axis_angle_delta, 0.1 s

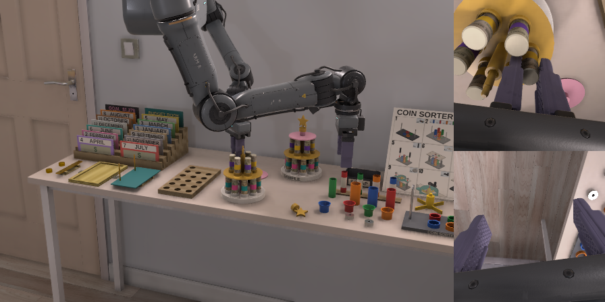R 483 -87 287, 0 0 -100, 0 100 0, 94. L 163 320 144, 0 0 -100, -55 83 0, 19. Base. Camera 309 -1626 824, -9 94 -32, 100 9 -1

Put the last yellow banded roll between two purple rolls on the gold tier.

right position: 0.0 0.0 0.0
left position: 0.0 0.1 0.0; rotation: 0.63 -0.77 0.09 0.1; gripper: 3.1
